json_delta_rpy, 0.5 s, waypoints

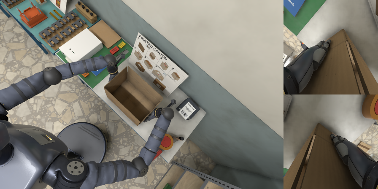R 533 -340 980, 13 88 -45, -26 -41 -88, 29, tips 56 104 75, 26 143 97, 4 153 101, -18 144 98, -40 125 83. L 578 -154 979, -27 -85 -45, 5 -48 88, 30, tips 56 -104 74, 27 -143 96, 4 -154 101, -18 -145 96, -40 -122 85. Base. Camera 284 -319 1969, 30 3 -95, 49 -86 13

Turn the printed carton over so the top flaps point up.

{"right": {"position": {"x": -2.0, "y": -13.8, "z": 12.3}, "rotation": {"roll": 1.7, "pitch": -0.6, "yaw": 0.2}, "grip": 0.28, "thumb": {"thumb_x": 2.4, "thumb_y": -1.1, "thumb_z": 0.0}, "index": {"index_x": 0.3, "index_y": -4.8, "index_z": 5.3}, "middle": {"middle_x": -0.1, "middle_y": -3.0, "middle_z": 3.6}, "ring": {"ring_x": 0.3, "ring_y": -4.3, "ring_z": 4.5}, "little": {"little_x": -0.3, "little_y": 0.3, "little_z": -0.7}}, "left": {"position": {"x": 3.8, "y": 12.5, "z": 14.4}, "rotation": {"roll": -1.8, "pitch": 0.0, "yaw": -0.1}, "grip": 0.27, "thumb": {"thumb_x": 0.7, "thumb_y": 0.0, "thumb_z": 0.0}, "index": {"index_x": 0.0, "index_y": 4.0, "index_z": 5.0}, "middle": {"middle_x": 0.4, "middle_y": 4.7, "middle_z": 5.0}, "ring": {"ring_x": 0.0, "ring_y": 2.8, "ring_z": 4.5}, "little": {"little_x": 0.0, "little_y": 0.0, "little_z": 1.0}}}
